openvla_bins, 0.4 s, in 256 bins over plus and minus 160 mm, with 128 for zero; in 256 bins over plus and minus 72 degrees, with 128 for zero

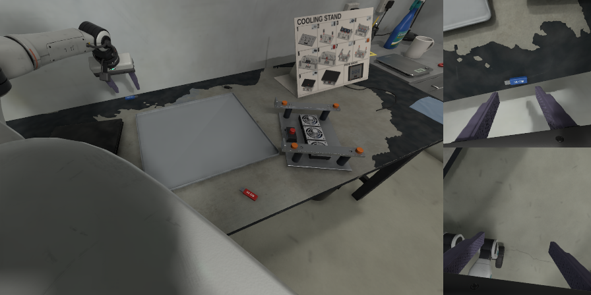R 432 209 223, 0 66 75, 78 47 -41, 128. L -392 -249 770, -14 24 96, -96 22 -20, 72. Base. Head 39 49. Camera 473, 0 -66 -75

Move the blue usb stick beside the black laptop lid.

128 128 128 128 128 128 255 127 145 152 129 128 128 135 128 128 128 128 128
